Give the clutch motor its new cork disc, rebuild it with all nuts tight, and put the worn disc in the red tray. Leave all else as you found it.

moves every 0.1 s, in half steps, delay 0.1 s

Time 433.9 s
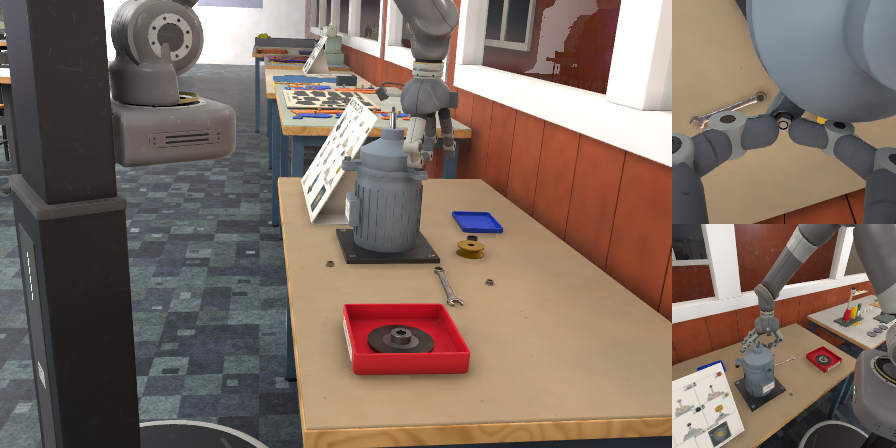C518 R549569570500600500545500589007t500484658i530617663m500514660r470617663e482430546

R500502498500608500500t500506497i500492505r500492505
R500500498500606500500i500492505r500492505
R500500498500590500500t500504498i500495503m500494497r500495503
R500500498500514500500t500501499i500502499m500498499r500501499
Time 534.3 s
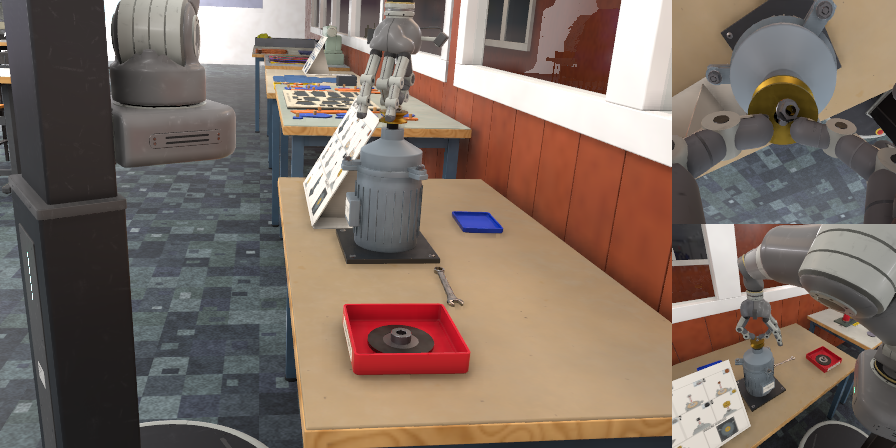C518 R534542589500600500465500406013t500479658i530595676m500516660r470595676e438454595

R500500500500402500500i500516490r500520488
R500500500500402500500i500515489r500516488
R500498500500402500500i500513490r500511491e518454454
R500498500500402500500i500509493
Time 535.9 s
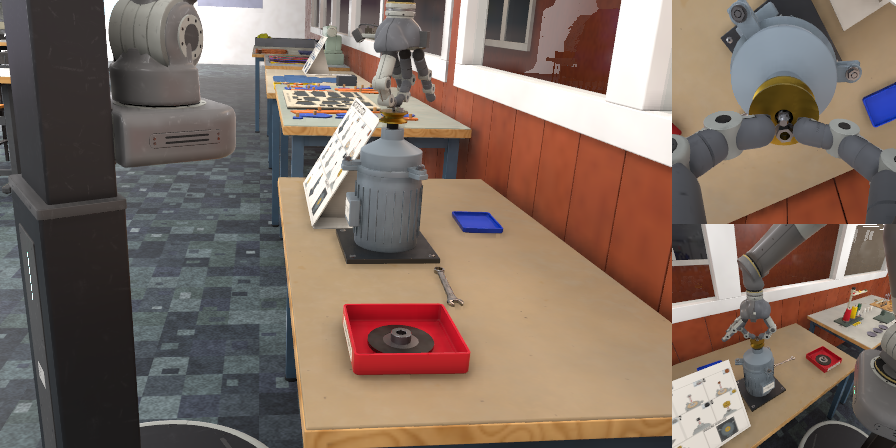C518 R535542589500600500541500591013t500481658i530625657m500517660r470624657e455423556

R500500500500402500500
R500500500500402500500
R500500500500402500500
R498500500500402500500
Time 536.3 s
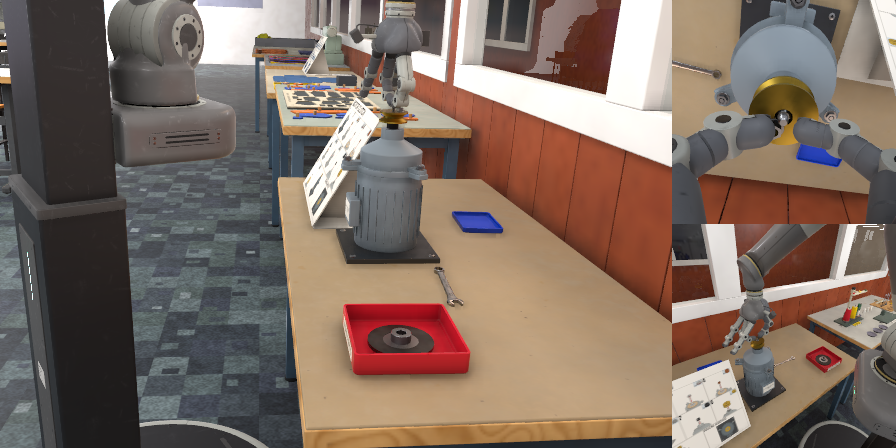C518 R535541589500600500466500594013t500481658i530625657m500517660r470624657e458422552

R498500498500402500500e507498487
R500500498500410500500
R500500500500444500500
hold
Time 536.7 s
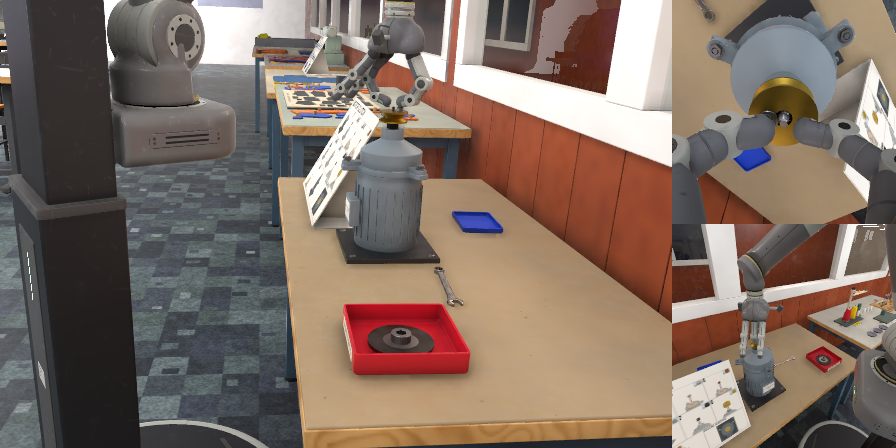C518 R534541589500600500415500553013t500481658i530625657m500517660r470624657e460421548

hold
hold
Rt500505500m500495500
hold
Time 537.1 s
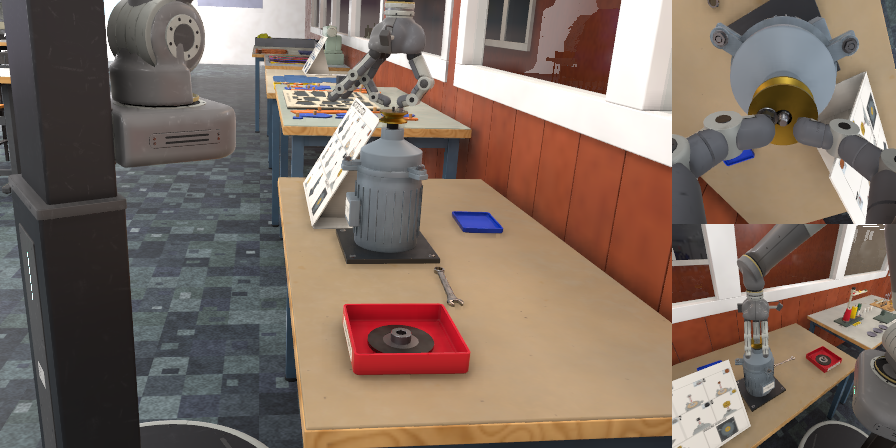C518 R535541589500600500408500539013t500481658i530625657m500517660r470624657e461421547

Rm500495500
Rt500504500m500495500
Rt500504500m500495500
Rm500495500
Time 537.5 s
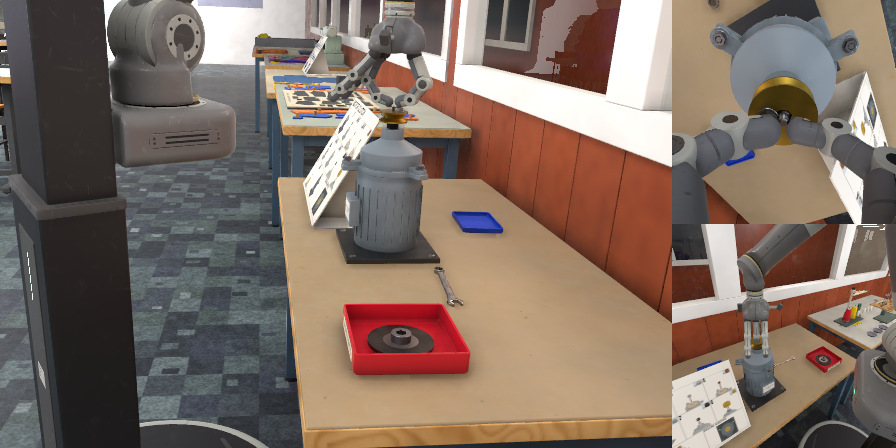C518 R535541589500600500408500540002t500486658i530625657m500511660r470624657e461421548

Rt500504500m500496500
Rt500500499m500498499
Rt500501498i500498502m500495497r500497503
Rt500501498i500495504r500493506
R500500500500512500500t500503498i500494505m500494497r500493506
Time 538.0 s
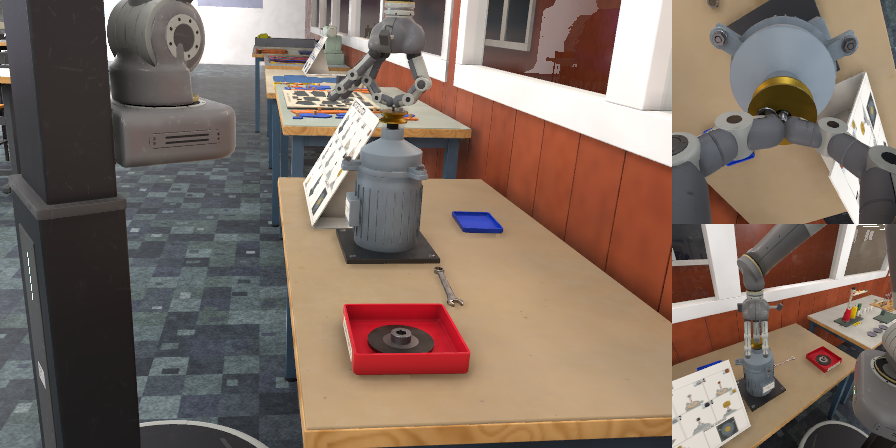C518 R534541589500600500408500540000t500488658i530625657m500509661r470624657e460421547

R500500500500538500500i500493505r500494505
R500500502500564500500t500504499i500492506m500494497r500493505
R500500500500584500500t500504498i500492506m500493496r500493505
R500500500500596500500t500501500i500492505m500498499r500492506e488504521
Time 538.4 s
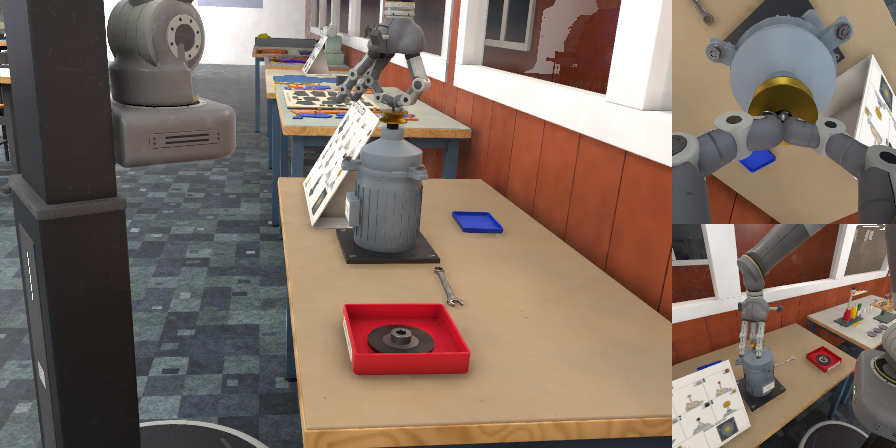C518 R535541589500600500423500563000t500488657i530616664m500507660r470616664e460421549

R500500500500600500500i500492505r500494504
R500500500500600500500t500500499i500496503m500499499r500498501
R500500500500598500500i500499500r500504497
R500500500500598500500t500500499i500502499r500503498e485508527
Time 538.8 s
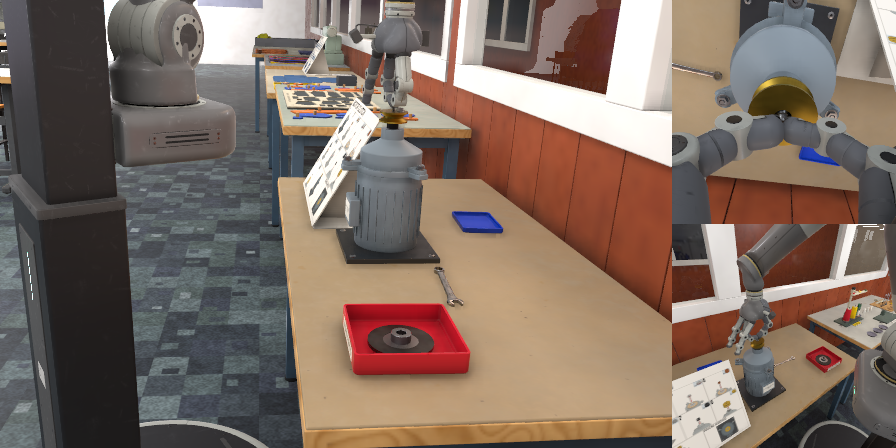C518 R535542589500600500488500599000t500488658i530607670m500508660r470608670e457422553

R502500500500598500500r500500499
R500500500500598500500i500502499r500500499
R500500498500600500500t500501500i500501499r500499500
R500500498500600500500e481514532
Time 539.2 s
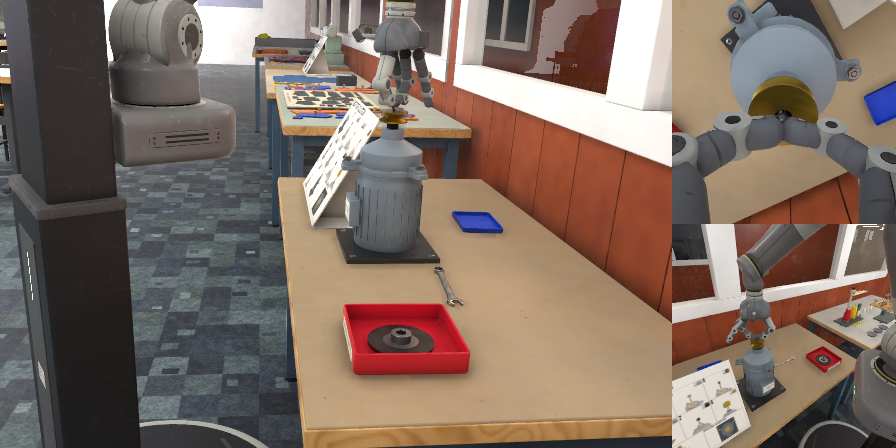C518 R535542589500600500560500580000t500487657i530609669m500508660r470610668e454424559

R500500500500598500500m500498499
R500500502500598500500
R500500498500598500500e478522540
R500500498500598500500
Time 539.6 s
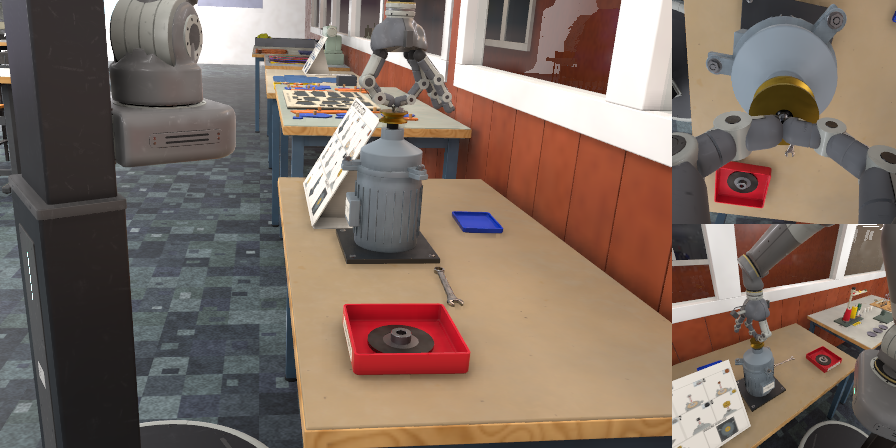C518 R535541589500600500599500516000t500487657i530610668m500508660r470610668e450427566

R500502500500598500500
R500502500500598500500
R500500498500600500500e477538552
R500500500500600500500t500503499m500495498
